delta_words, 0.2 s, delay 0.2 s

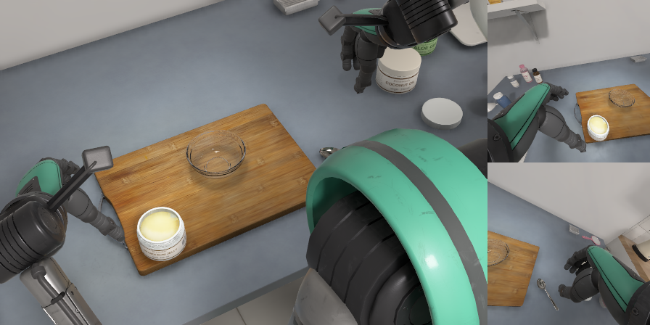R 145 601 709, -9 100 5, -15 -6 99, 33, tips 15 22 125, 21 69 126, 4 69 126, -12 69 122, -28 73 109. L -216 615 489, 32 86 39, 62 12 -78, 96, tips 15 12 123, 21 -106 124, 4 -106 125, -13 -107 122, -28 -104 102. Camera 1570, -3 75 67, 100 3 0

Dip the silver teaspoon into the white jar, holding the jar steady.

R right 15 down 50 away 4 tipaway 1 cw 10 tipleft 3 close 24t501518496i500486497m500490498r500495500l500492500 L right 20 down 47 near 3 tipaway 12 ccw 5 tipright 12
